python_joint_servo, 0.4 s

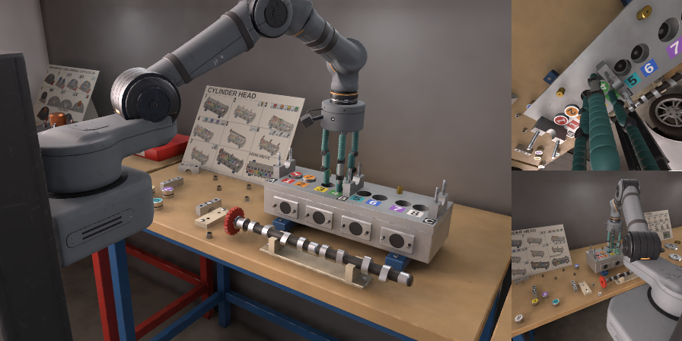R joints -3 28 53 71 -18 66 -43, 640 -180 951, 0 1 -100, 0 -100 -1, 49. Torso joints 821. Base. Camera -318 -641 1359, 75 56 -34, 60 -80 0
arm.servo_j([-0.056, 0.481, 0.917, 1.238, -0.307, 1.156, -0.749])
arm.gripper.move(0.049)
torso.move(0.821)
base.move(0.000, 0.000, 0.000)

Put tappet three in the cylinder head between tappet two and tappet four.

arm.servo_j([-0.127, 0.519, 0.783, 1.284, -0.343, 1.259, -0.754])
